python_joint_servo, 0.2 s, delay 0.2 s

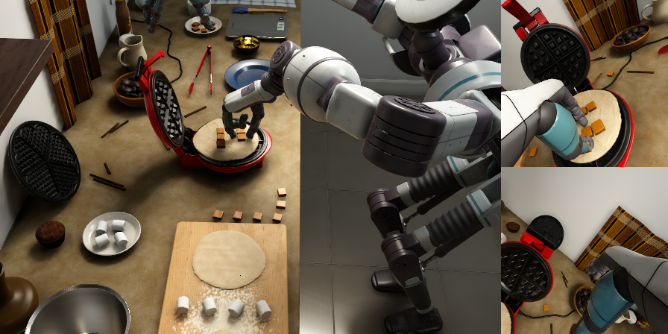R joints 144 35 -73 94 75 -97 55, 798 -95 313, 0 0 -100, 100 0 0, 119, tips 21 -14 152, 30 130 154, 6 130 155. L joints -18 138 64 129 71 -70 90, 654 75 83, 3 0 -100, -100 1 -3, 10, tips 21 -37 153, 24 -81 155, 9 -55 86. Torso joints 291. Camera 727 1212 999, -6 -74 -67, -100 9 0
right.servo_j([2.505, 0.612, -1.272, 1.634, 1.305, -1.686, 0.966])
right.gripper.move(0.119)
right.move_thumb(0.021, -0.014, 0.152)
right.move_index(0.030, 0.130, 0.154)
right.move_middle(0.006, 0.130, 0.155)
left.servo_j([-0.317, 2.403, 1.124, 2.251, 1.234, -1.220, 1.575])
left.gripper.move(0.010)
left.move_thumb(0.021, -0.037, 0.153)
left.move_index(0.024, -0.081, 0.155)
left.move_middle(0.009, -0.055, 0.086)
torso.move(0.291)

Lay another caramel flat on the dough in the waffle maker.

left.servo_j([-0.309, 2.402, 1.127, 2.248, 1.246, -1.222, 1.568])
left.gripper.move(0.012)
left.move_thumb(0.021, -0.035, 0.153)
left.move_index(0.023, -0.081, 0.155)
left.move_middle(0.009, -0.054, 0.091)
